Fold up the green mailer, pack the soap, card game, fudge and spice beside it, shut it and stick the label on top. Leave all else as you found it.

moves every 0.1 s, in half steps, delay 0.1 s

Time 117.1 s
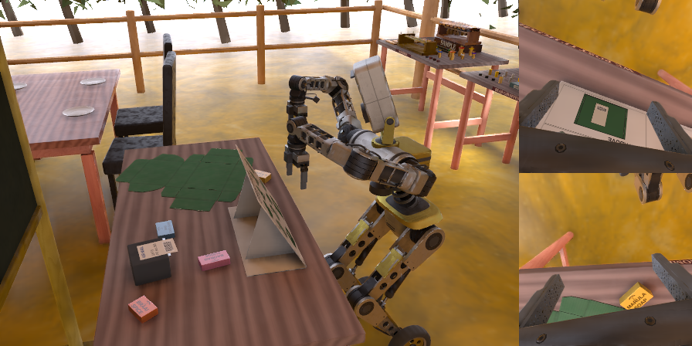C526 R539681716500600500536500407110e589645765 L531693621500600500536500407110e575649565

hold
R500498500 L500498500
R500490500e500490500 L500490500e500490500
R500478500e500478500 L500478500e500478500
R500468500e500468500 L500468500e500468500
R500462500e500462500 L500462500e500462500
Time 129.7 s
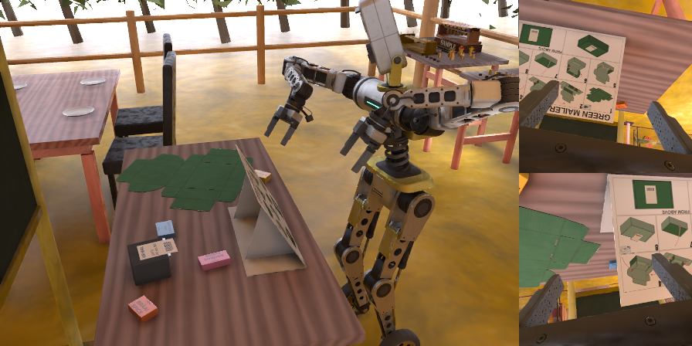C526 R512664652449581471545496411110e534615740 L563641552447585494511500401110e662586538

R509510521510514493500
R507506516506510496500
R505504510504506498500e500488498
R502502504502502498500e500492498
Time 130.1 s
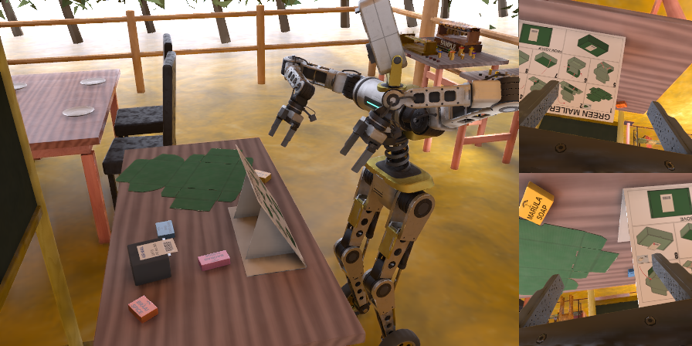C526 R514666656450584480536500407110e534614739 L563641552447585494511500401110e662586538

hold
hold
hold
B497500496
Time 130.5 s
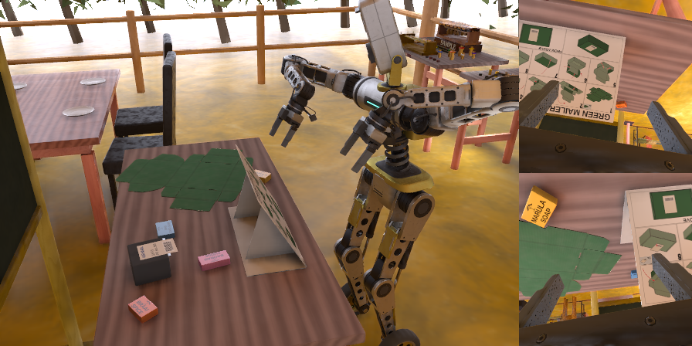C526 R515666657451585481536500407110e534613739 L563641552447585494510500401110e662586538

B487500484
B473501468
R504498504 L504496504 B460502453
L504496504 B451502441
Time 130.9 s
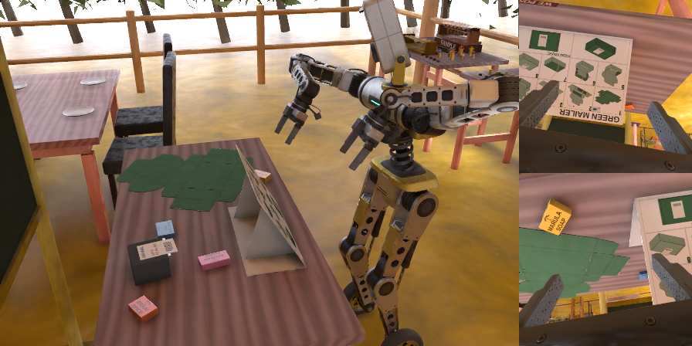C526 R522666667450585485529500404110e543613745 L564641559447585498504500400110e662586538

B446503434
B445503433
L500500500 B447503436
B454503444
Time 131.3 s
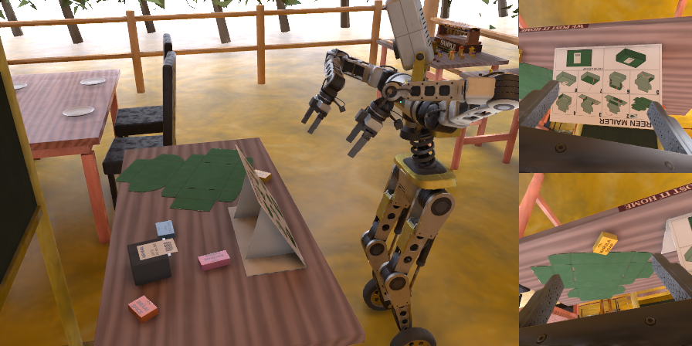C526 R554666697447585496508500400110e596613770 L571641583448585509482500402110e661586541

B464502456
L498502496 B476501471
B490500486
R496502498 L498502498 B504500491
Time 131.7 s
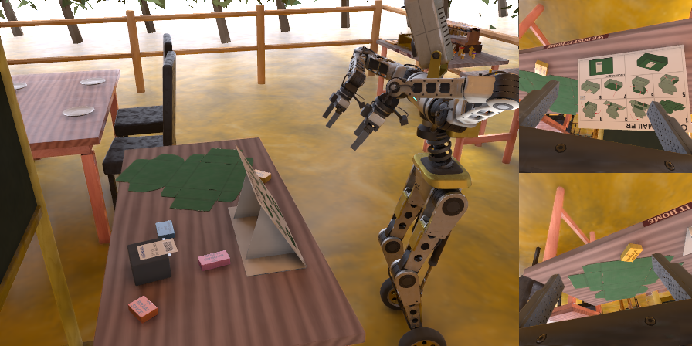C526 R570666707447585501498500400110e617613775 L576641592449585514473500404110e662586541

B517500483
R496502500 B528500469
B538499455
L496500502 B547497443
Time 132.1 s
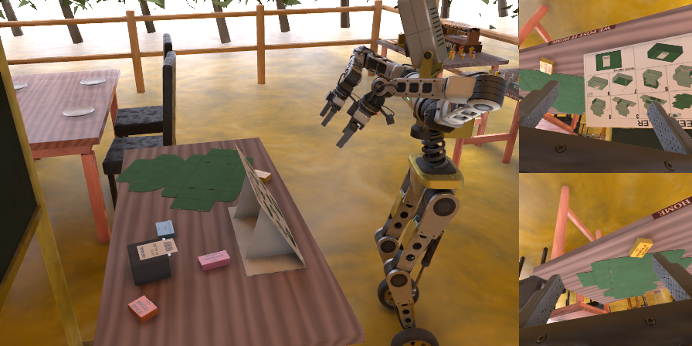C526 R564666714447585505491500400110e617613778 L563641598450585518466500406110e649586542

R498502502 B554496435
R498502504 L496502504 B558496430
B560496427
L500500502500502500500 B561496426
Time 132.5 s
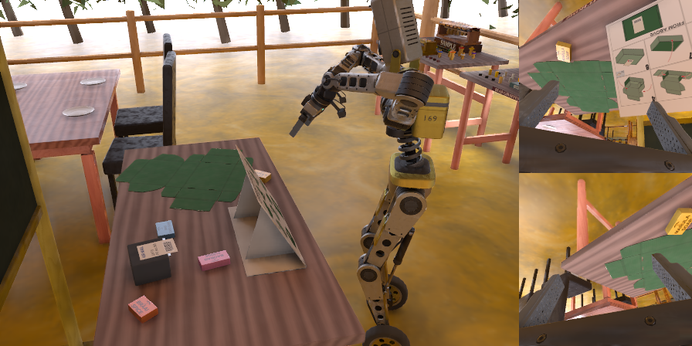C526 R553666737449585515471500404110e618613789 L528641625455585528448500415110e604586551

B559496429
L500500500 B554496435
B546497444
B537498454
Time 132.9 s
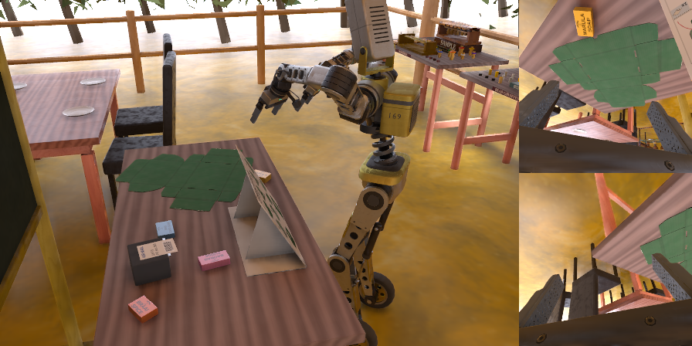C526 R547666763454585525452500412110e622613801 L499641659462585537431500428110e557586571

L504498498 B527499466
B517500480
R500498496 L504498496
L502498494500498500500
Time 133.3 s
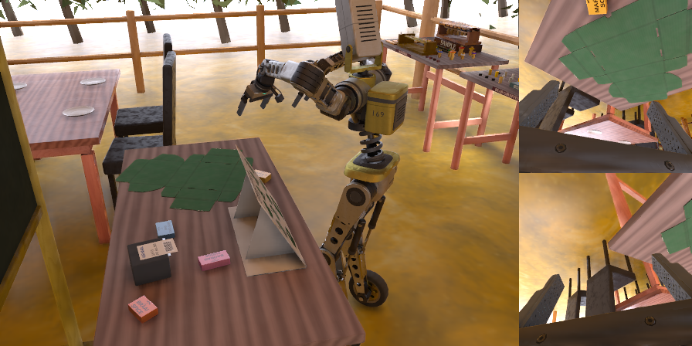C526 R546666775456585529444500417110e625613806 L489641675465585540425500434110e535586585

hold
L500500500
hold
hold
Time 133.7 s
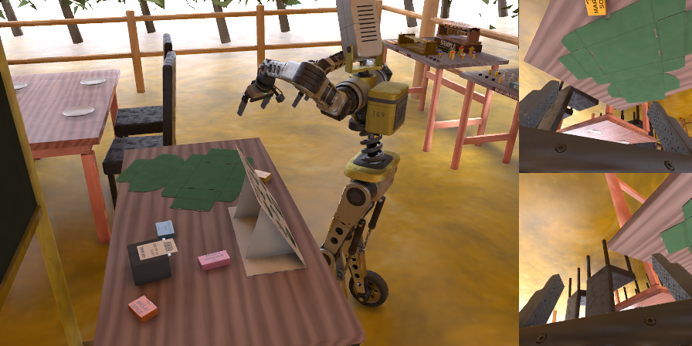C526 R546666774456585529445500417110e624613806 L490641673465585539425500434110e536586585

hold
B501500502
B509500511
B522500526
L496502500 B535501542
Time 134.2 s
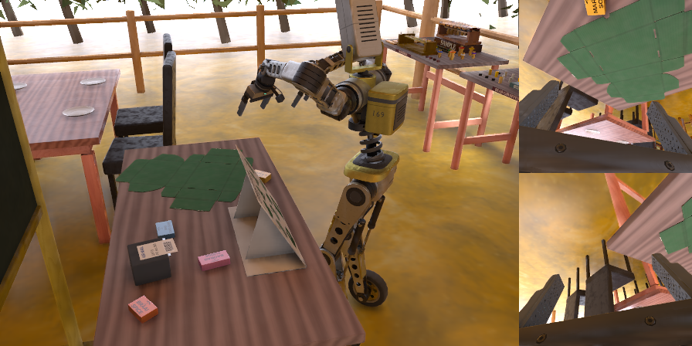C526 R545666774455585529446500416110e621613807 L489641672464585539426500433110e536586585

B545502555
R496502498 L498502498 B552503564
B556504568
B556504568
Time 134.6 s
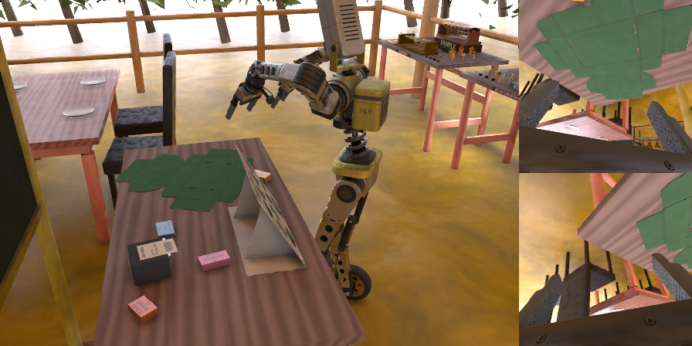C526 R509666771451585520462500408110e572613818 L474641661458585532440500420110e535586583

R498500500 B552503564
B545502556
B535502544
R504498500 L502498500 B523501528
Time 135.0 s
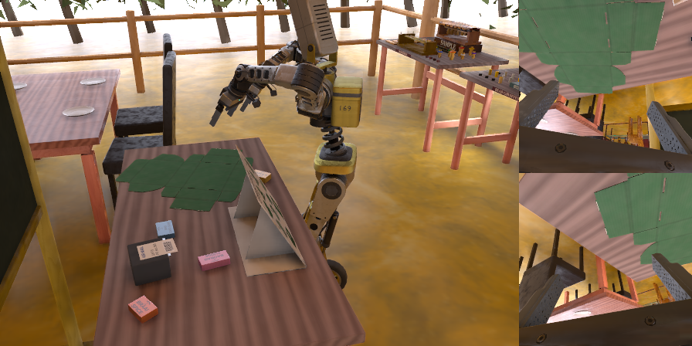C526 R477666762449585512478500402110e538613820 L461641648453585524454500411110e535586582

L502498500 B510500512
R506498502 L502498502
hold
hold
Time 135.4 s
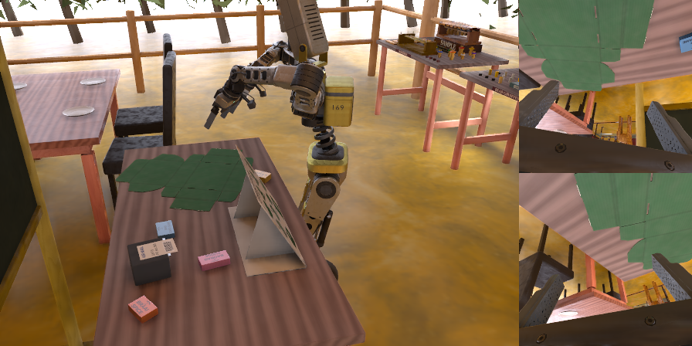C526 R468666759448585509483500401110e526613819 L457641644452585522458500409110e535586582

R498500500
hold
hold
hold
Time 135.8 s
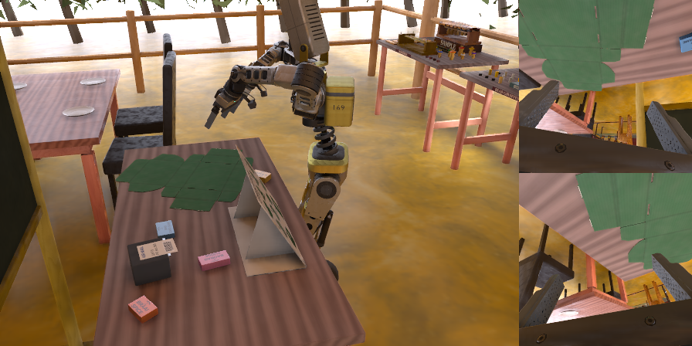C526 R469666759448585509483500401110e527613820 L457641644452585522458500409110e535586582

L500500500
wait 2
L500500498
L498500496504498500500
L493500492508494499500
L491502489512490499500
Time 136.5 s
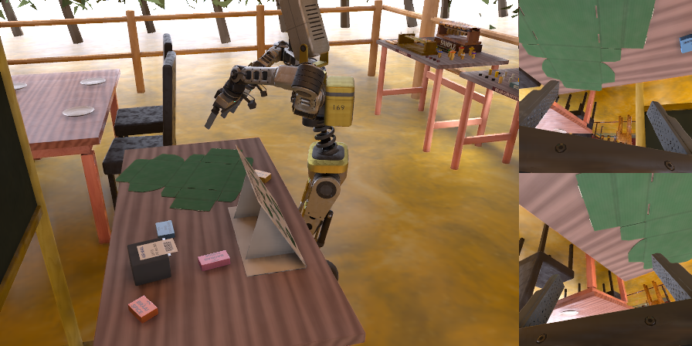C526 R468666759448585509483500401110e527613820 L457641644452585523459502409110e535587581

L489504485516488497500e503532482
L487506483520486495500e503542478
L485510483522484495500e501546478
L485514485526484492500e498556476
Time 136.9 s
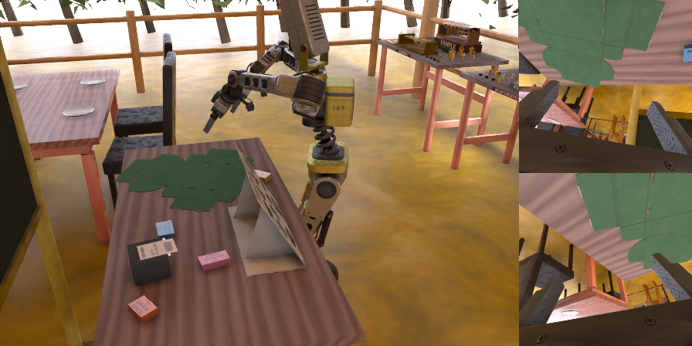C526 R468666759448585509483500401110e527613820 L454642640452582529469515406110e536593578

L483518491529484490500e492564476
L482526497529486490500e487566481
L480532507531488488500e479570485
L479536521531490484500e465574490
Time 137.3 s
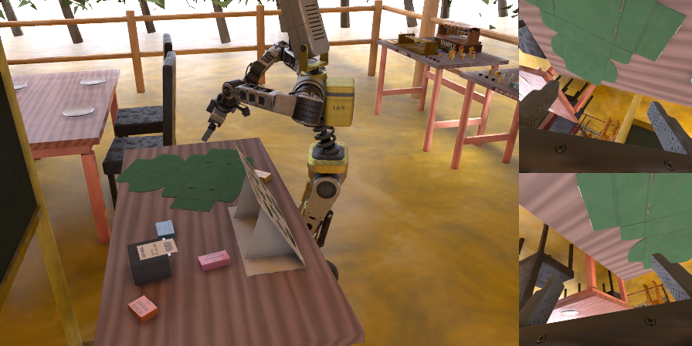C526 R468666759448585509483500401110e527613820 L451647639453578542481537409110e534607573

L480538535531492482500e456578495
L479540547529496480500
L482542563527502478500e439570510
L487544577523506478500e429558521
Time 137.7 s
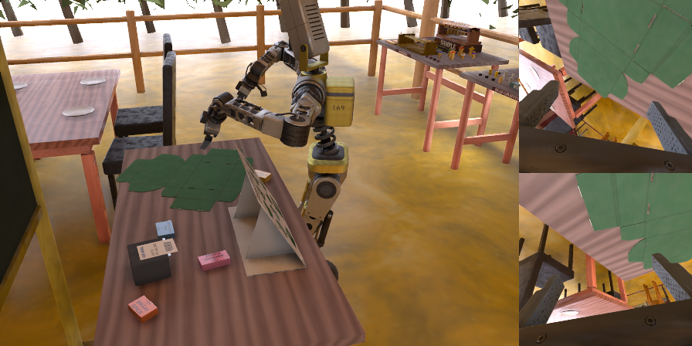C526 R468666759448585509483500401110e527613820 L446655647462573557492559420110e525623572

L490540591517510479500e422546531
L494536599509512479500e416538540
L503536602503516480500e413520548
L509534602499518482500e415508554
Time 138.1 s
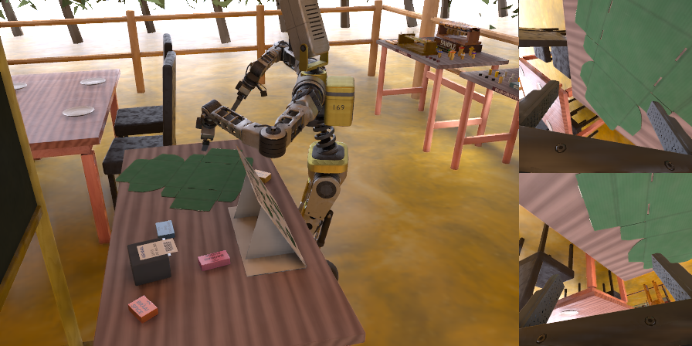C526 R468666759448585509483500401110e527613820 L444664668479571567496568427110e508634578

L512532597491518485500e418496560
L514532589485518489500e424482561
L515530577482516493500e432470563
L514532563476514496500e438462566
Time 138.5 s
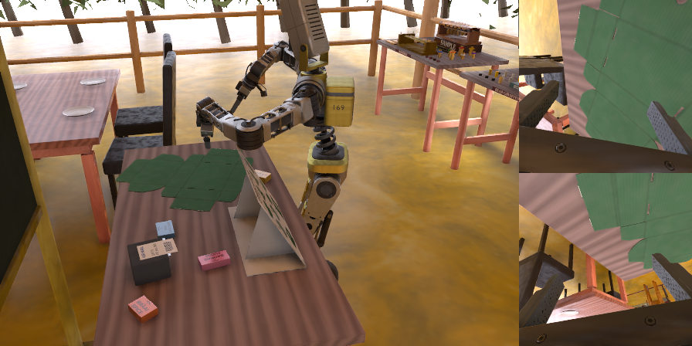C526 R468666759448585509483500401110e526613820 L446671688496577564493563423110e490634591

L509530549472512500500e444452568
L504528538470510504500e456448565
L500524524470508506500e466448560
L493520512472506508500e474448558
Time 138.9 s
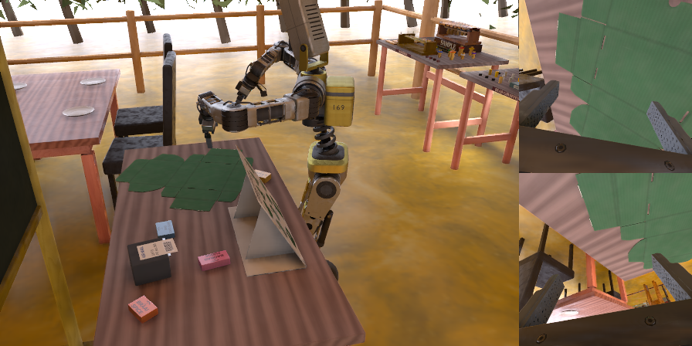C526 R468666759448585509483500401110e526613820 L448678698500589546485545412110e478624606

L488516505473504510500e481448553
L486512499475502510500e487450549
L484508495479500509500e493458541
L484504493481500509500e496464532
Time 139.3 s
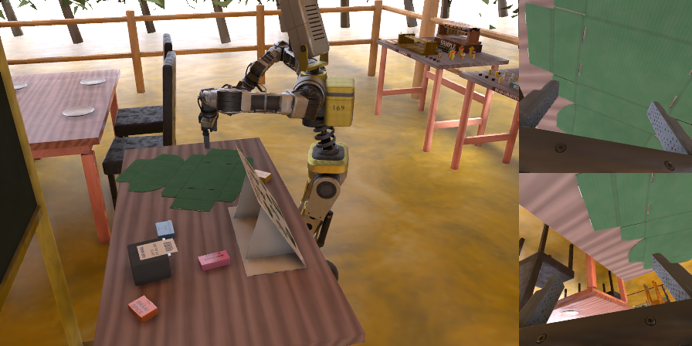C526 R468666759448585509483500401110e527613820 L445681699495596527481526405110e473613617

L485502491485500509500e498472526
L488500493488500507500e499478520
L492500497492500505500
hold
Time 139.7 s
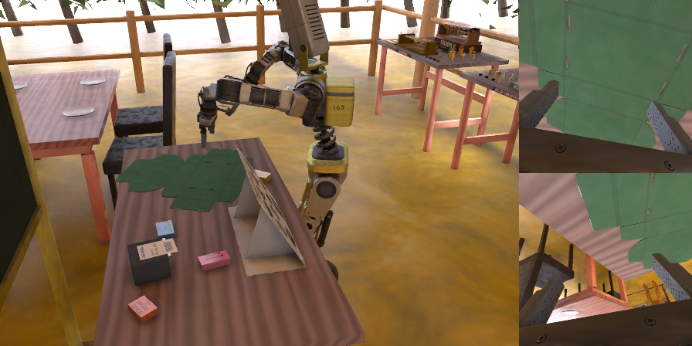C526 R468666759448585509483500401110e526613820 L442681697490598517480514403110e472606623

hold
R498504498500500500460 L500502500500500500460
R491522491498500494460 L500516500500500500460
R483546479493500488460 L500532500502500500460
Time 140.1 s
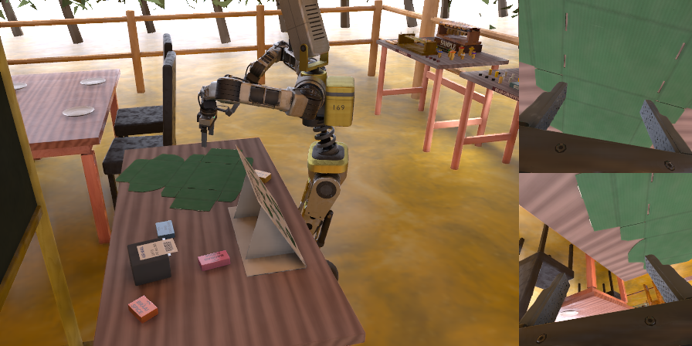C526 R468667759448585509483500401079e526613820 L442682697489598516480513403076e472606624

R472568468491498485460 L500550498502500500460
R467584462491498483500 L500564498
R465590458489498481500 L500572500e491530513
R463590458489498479500e447536461 L500574500e491530515
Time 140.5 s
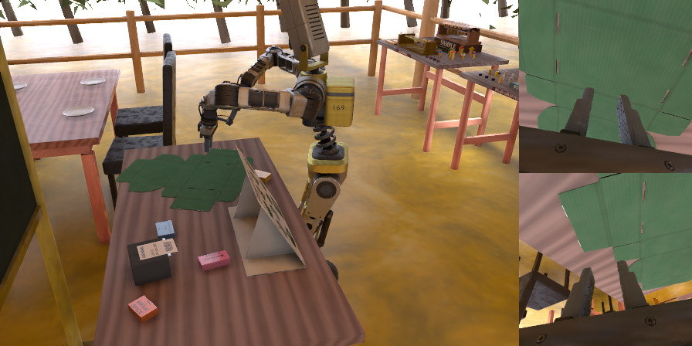C526 R462683751459591503484496401030e517619815 L442694697489598517480514403030e471611625

R465590458489498479500e449536457 L500576500e491538515
R465590456489498481500e453542455 L500576500e491540519
R465590458487498481500e457548453 L500572500
R467590462489498481500 L500568500500500502500
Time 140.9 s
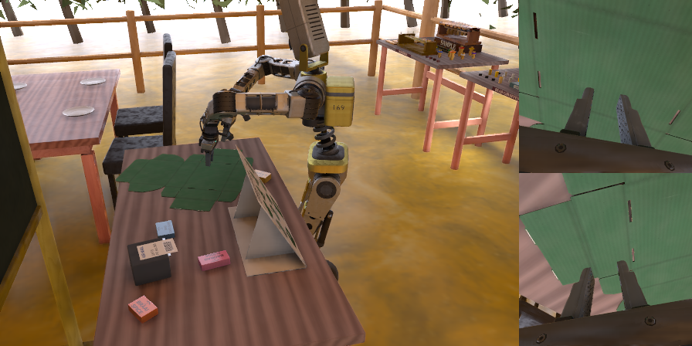C526 R454702742475597494484490402030e506627805 L442710697489598517480514403030e469619629

R478586471491498487500 L500558500
R487578483495498492500 L500548500
R494560494 L500534500
R498540500 L500522502
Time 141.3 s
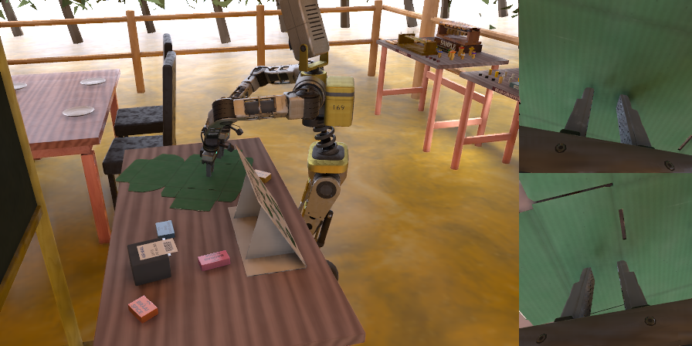C526 R450721736484598489484487402030e500639796 L442722697489598517480514403030e468627632

R499520508 L498514506
R497516516 L497514516
R492516533 L494512532
R489516551 L491512549
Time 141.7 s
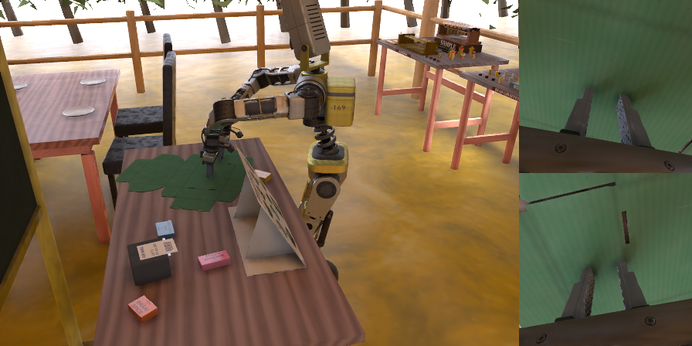C526 R450722737484598489484486402029e500641795 L442723698488598515480513403030e468628633

R492516567e520496529 L494512563e497516550
R497516572e526494534 L499512570e498516556
R505518574e530498536 L505512574e502518556
R511518573e535498538 L511514573e504520554
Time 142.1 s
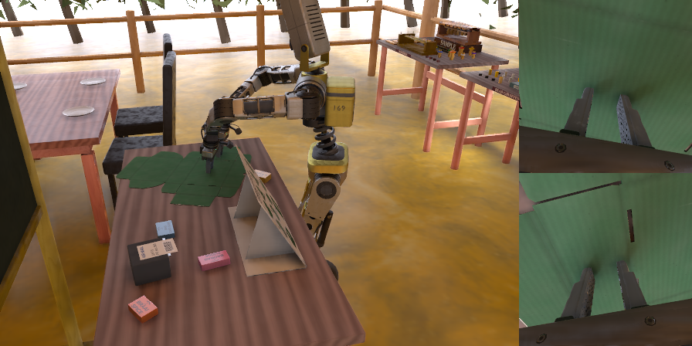C526 R448722749483598489484486402029e503640800 L440722710488598514480512403030e467630643

R517518569e532498534 L516514567
R518518561 L520512559
R515518547 L517512545
R514518533 L512512531
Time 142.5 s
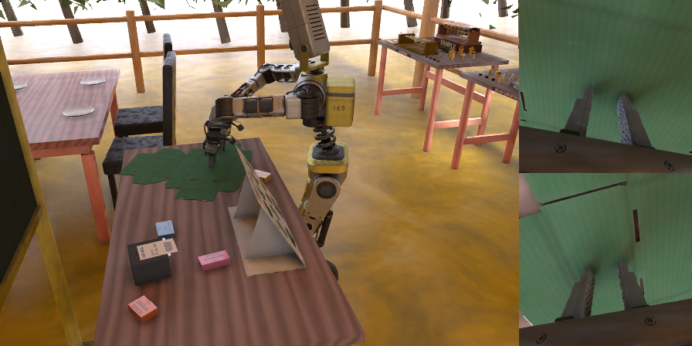C526 R450722760483598489484486402029e509638807 L443723721488598515480512403030e467632653

L509512519
hold
R507516510 L505512508
hold
R507512510 L505508508
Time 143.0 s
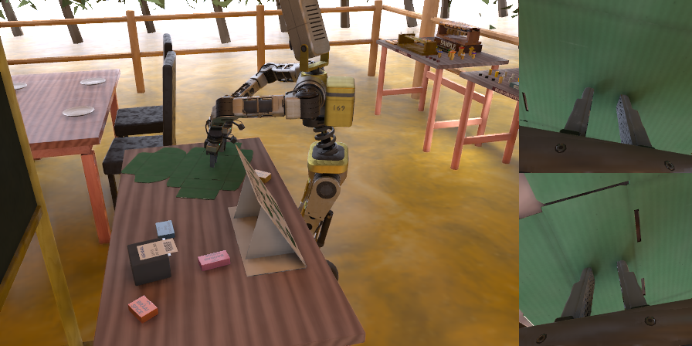C526 R451722763483598489485486402029e511638809 L443723724488598515480513403030e468633656

R507496508 L504492506
R508480505500500498540 L504476502502500498540
R514478501500500498540 L509476479500498498540
R524484494502500496540 L519486455500498496540
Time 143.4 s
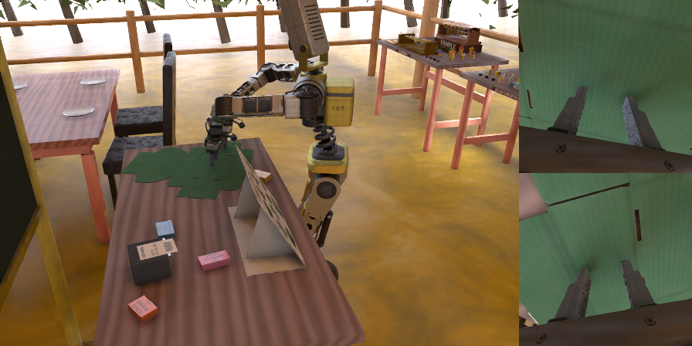C526 R452720764484598489484486402054e512637810 L444720724489598516480513403060e467631655

R538492492502500494531 L527494430498498494530e494472442
R549494489503500492500 L532494414496498494500e496468432
R559492488503498490500e504492504 L538494405494498494500e501472426
R561492486503498490500e513490511 L538496403493498492500e507476423
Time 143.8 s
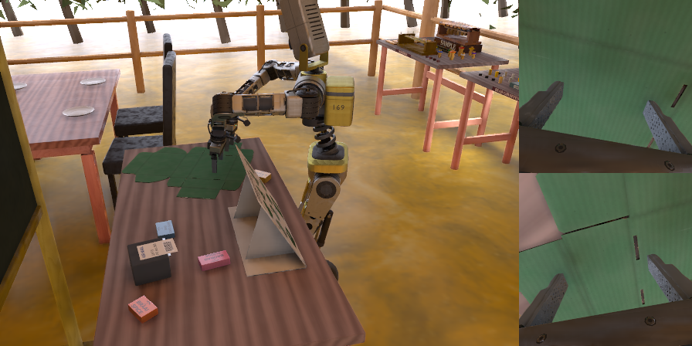C526 R461718762489599491484489402100e514635812 L451718708492599513482512402100e467625643

R563492488503500490500 L538496405493498492500e512490415
R563494488503498490500 L538494405493500492500e518502411
R555506486503498492500 L538494405493500492500e524500410
R541518487503500492500 L536498409494498494500e530510412
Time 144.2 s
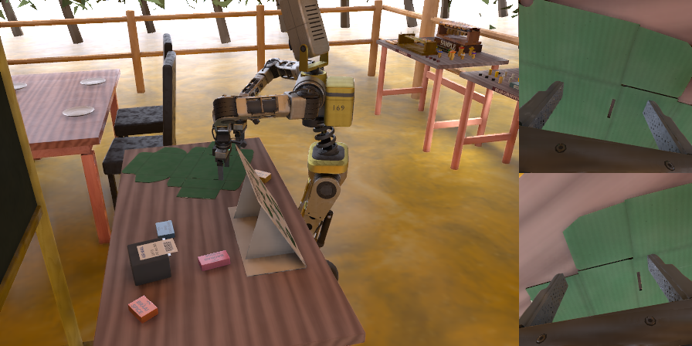C526 R476717759497600494485494401100e517633815 L461716684498600509483508402100e471623619

R525530490504500494500 L531518426494498494500
R510532493 L523534448494498494500
R502526498 L512538475e507528486
R500516498 L504532496498500500500e504538496
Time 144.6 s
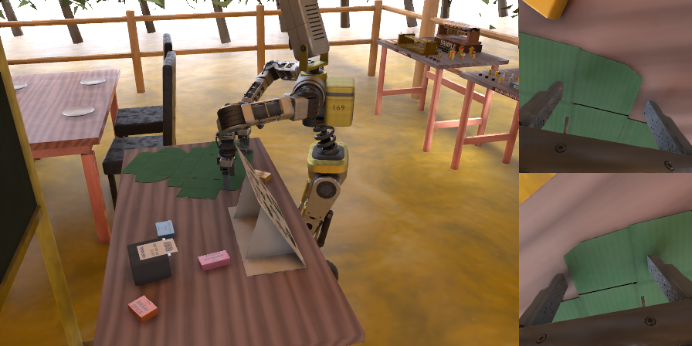C526 R479722757499600496484496401100e516636814 L466721673501600505485505401100e475626611

R498508498 L502518500
L500506500
hold
hold
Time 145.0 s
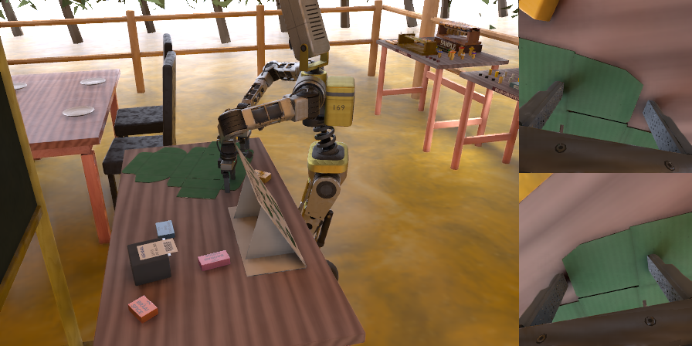C526 R479724757500600497484497401100e515637813 L466724673500600504485504401100e475630610

R499504488 L505504520
R499502478 L511502539
R498502476496498500500 L511502539
R497500482 L506500526
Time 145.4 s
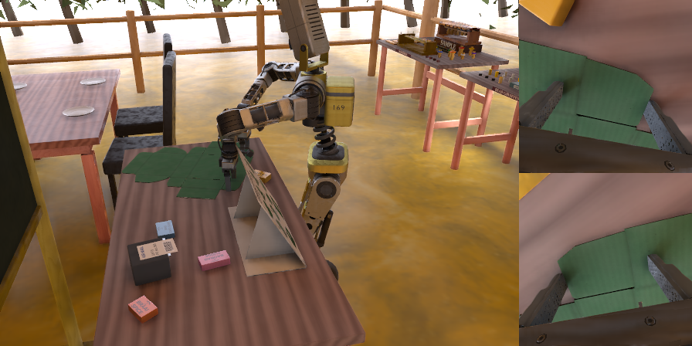C526 R479724756500600498484498401100e514637812 L467724676500600502485502401101e474631613

R497494480500498500500 L506492526502500500500
R497484478504498500500 L506482526496500500500
R496468472506498500500 L506468530494500502500
R496456464508498499500 L506456538494500502500
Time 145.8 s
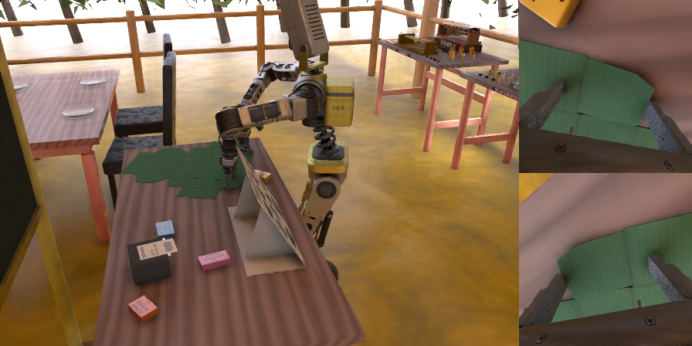C526 R479722756501600503484504401101e512637811 L467722677499600496485496401102e472630616

R493456456510498499500 L507456546492500503500
R493464456508498499500 L507464546494502500500
R499482484492498501500 L503480518510502497500
R503502518474498504500 L497500484526500496500e522494432
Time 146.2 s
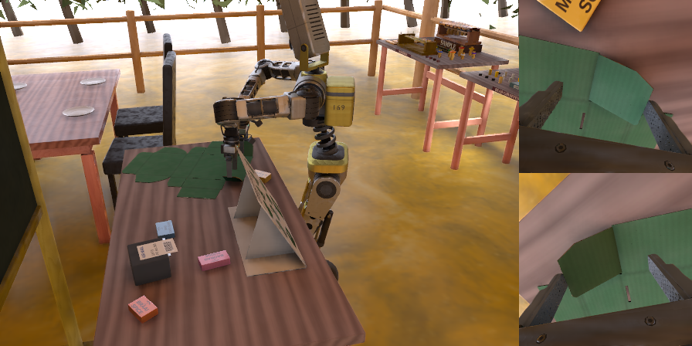C526 R478712751502599515485515402101e505632804 L468712681498599485485485402101e469625625

R506530536470500506500 L494530464530500496500
R506550534474500506500e555518541 L494550466524500496500
R503552520 L497554482514500497500
R500540506 L498540496506500500500
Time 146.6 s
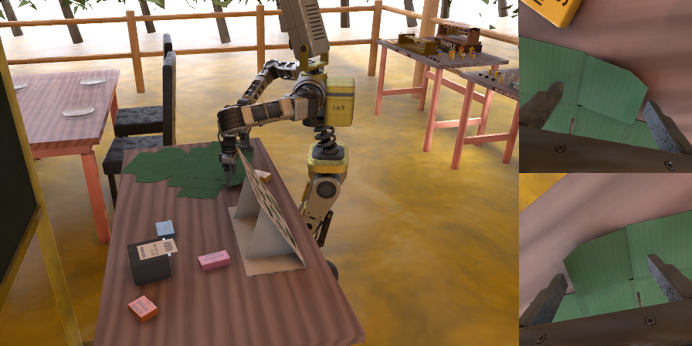C526 R480720757499600497485497401100e516634814 L467720675500600503485503401100e474628612

R500522500498500500500 L500522500
hold
hold
R495496488 L503496514
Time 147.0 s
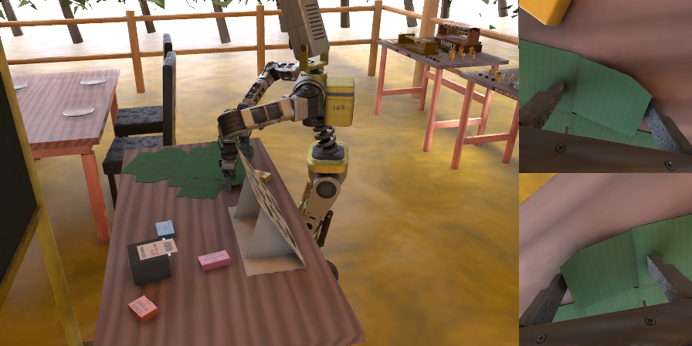C526 R480723758499600496485495401100e516637814 L467723675500600505485505401100e475631611

R495488478496500500500 L506488526504498498500
R492466474484498503500 L506466530518498497500
R494446472470498506500 L506444530530500496500
R496436464464500506500 L506436536536500496500
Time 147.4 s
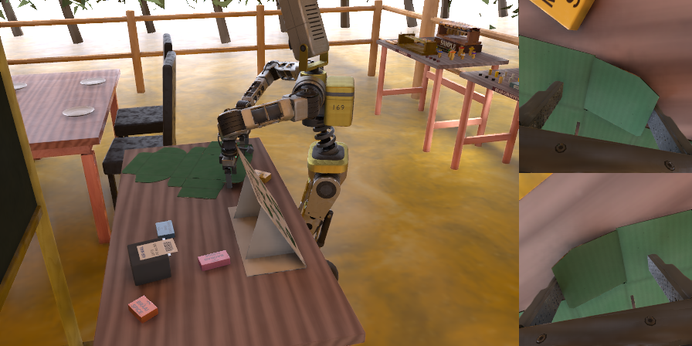C526 R479718754498599489486488402100e517636814 L468718679502599512486512402100e475630611

R496440466462500504470 L504440534538500494470e525486458
R496454472464500504500 L504454528536500494500
R497470478470500504460 L503470522530500496460
R497492480482500503472 L503492520518500497472
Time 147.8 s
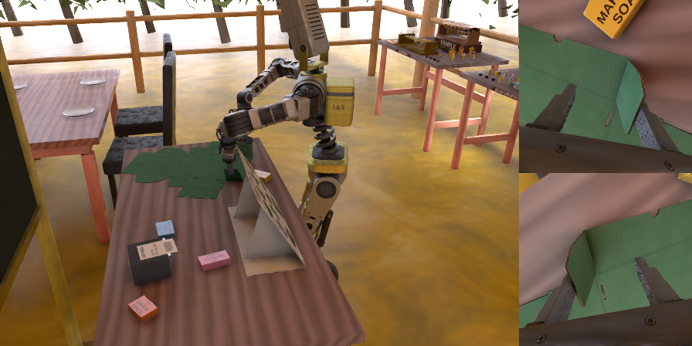C526 R478707747495593463487462408055e525634819 L469707686505593538487538408058e480628601

R494510476496500502500 L502508524506500500500
R494516462508500499500 L504516538494500500500
R493516452516500497500e440500466 L507516548484500503500
R493520450520500497500e429500453 L507520550480500503500
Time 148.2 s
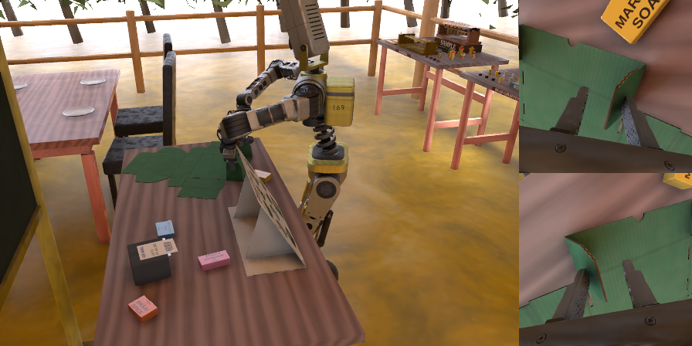C526 R477708740494592462487462409042e522636818 L470708692506592539487539409042e479630604

R493526454520500497500e432504448 L507526546478500503500
R493532460518500497500 L506532538480500503500
R494536468514500497500 L506536532486500503500
R497536478508500499500 L503536522
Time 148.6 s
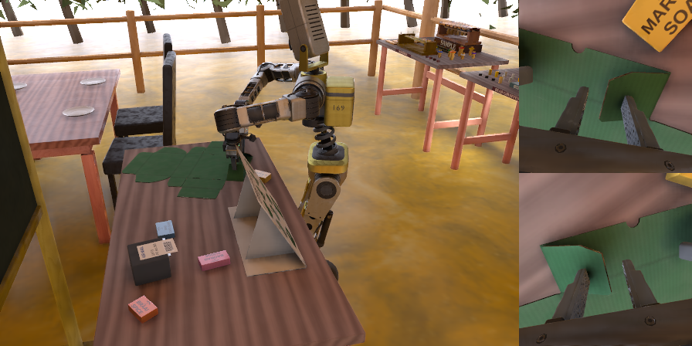C526 R475714731497597476486475404042e508636807 L471715702503597524486525404042e471631621

R499532486 L501532514498500500500
R500524494 L500524506e497506516
R500512498 Le499500508
R498488502502500502500 L498486498500500502500
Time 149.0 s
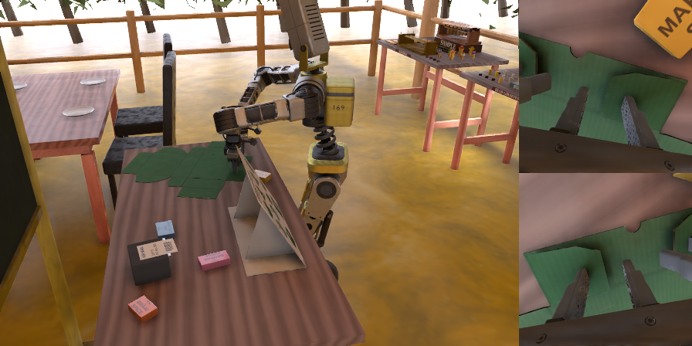C526 R475720729496597478486478403042e504640802 L471720704503597522486523404042e469634627

R493462509 L492460495498500504500
R477434520504500506500 L473434488497498508500
R462428533509500507540 L455428483495498508540
R439450544509502507540e500462506 L428450477495500508540
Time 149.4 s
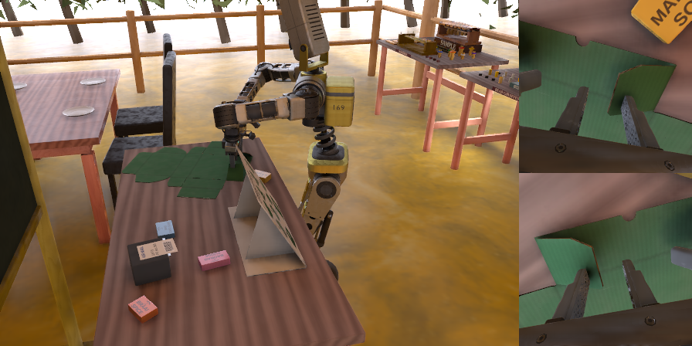C526 R472710732493598481487480403042e505636804 L468710702499598520486520403045e469629625

R421478551509502507540 L408478474495500508540
R411496554508500505521 L398494475495500508500e500492500
R411502554506500506500 L398502475495500510500e498494506
R413508556507500508500 L400508474495500510500
